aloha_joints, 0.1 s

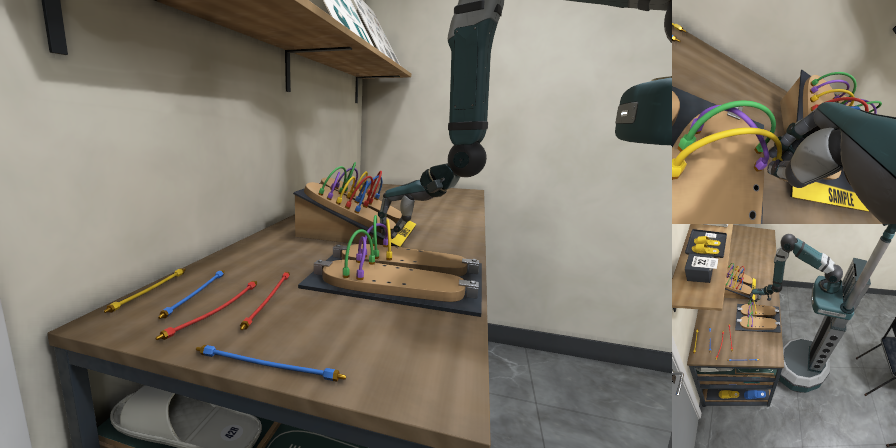R joints 5 62 121 -52 9, 555 -25 64, 23 7 -97, 95 -21 21, 3, tips 15 37 124, 24 54 125, 6 56 125. Torso joints 788. Base. Camera 219 822 307, 48 -84 -25, -87 -50 1
[0.090, 1.086, 2.104, -0.914, 0.154, 0.03, 0.015, 0.037, 0.124, 0.024, 0.054, 0.125, 0.006, 0.056, 0.125, 0.788, 0.000, 0.000, 0.000]

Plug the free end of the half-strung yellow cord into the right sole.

[0.100, 1.080, 2.126, -0.934, 0.302, 0.00, 0.016, 0.048, 0.120, 0.022, 0.048, 0.123, 0.006, 0.050, 0.123, 0.788, 0.000, 0.000, 0.000]
